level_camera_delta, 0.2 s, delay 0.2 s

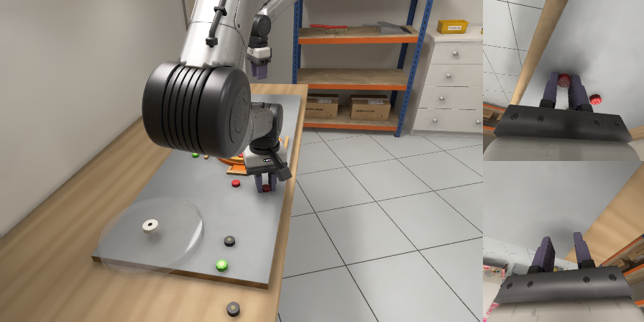R 45 368 1174, 0 100 0, -41 0 91, 35. L 30 463 606, 0 100 0, -99 0 -15, 21. Base. Camera 495, -3 54 84, 100 6 0

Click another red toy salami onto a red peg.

R500500500 L499491500500500500490 B500500500
